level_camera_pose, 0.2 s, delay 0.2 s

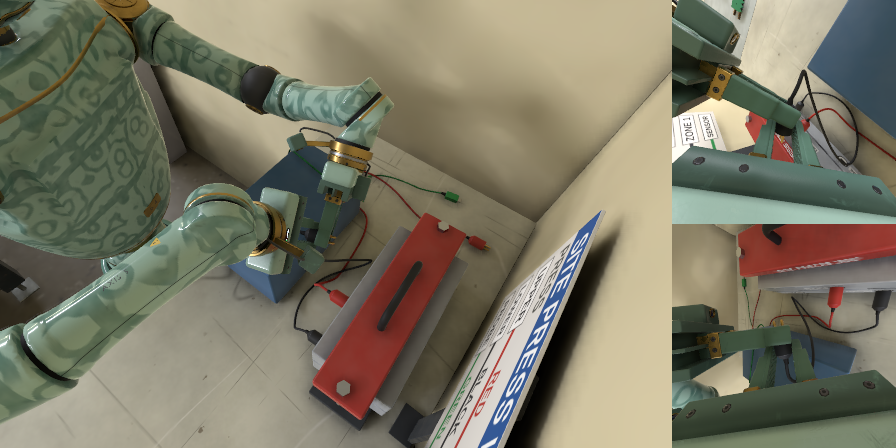R -25 514 311, 45 79 43, -21 55 -81, 22. L -2 517 309, -27 68 -68, 17 73 66, 23. Base. Camera 742, 3 84 54, 100 -3 0
R494628328545579543479555419022 L500629327473568432517573566023 B500500500

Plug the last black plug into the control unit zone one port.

R494628328545579543479555419001 L500629327473568432518573566000 B471517504
